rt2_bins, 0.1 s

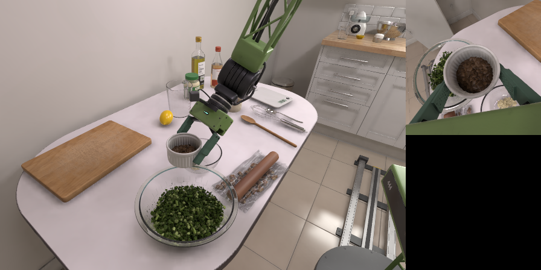R 755 184 158, 34 63 -70, 88 -47 2, 91. Base. Camera 530 618 545, 31 -76 -57, -92 -40 3

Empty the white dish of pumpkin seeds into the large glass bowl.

0 131 133 129 124 118 134 55 128 128 128
